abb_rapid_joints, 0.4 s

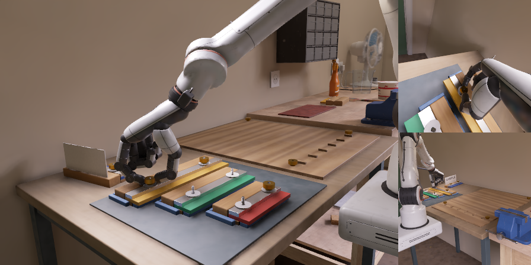R joints -45 14 111 -33 24 31, 525 426 32, -1 0 -100, 87 50 -1, 6, tips 18 47 154, 31 84 156, 9 63 99, -14 59 88, -31 58 79. Torso joints 435. Camera -38 858 317, 67 -71 -24, -73 -68 -4
MoveAbsJ [-44.8,13.6,111.0,-32.8,24.3,31.0], vmax, fine, tool0;
g_MoveTo 5.5;
Set_thumb [18.1,47.1,154.4];
Set_index [30.7,84.3,156.4];
Set_middle [8.9,63.5,98.8];
Set_ring [-13.7,59.1,87.9];
Set_little [-30.6,58.0,79.4];
Set_torso [434.8];

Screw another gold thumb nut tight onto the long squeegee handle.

MoveAbsJ [-45.0,13.5,111.1,-33.1,24.3,31.4], vmax, fine, tool0;
g_MoveTo 9.1;
Set_thumb [25.1,43.2,154.5];
Set_index [25.3,87.0,156.0];
Set_middle [8.9,63.5,98.1];
Set_ring [-13.7,59.1,88.1];
Set_little [-30.3,58.0,79.4];
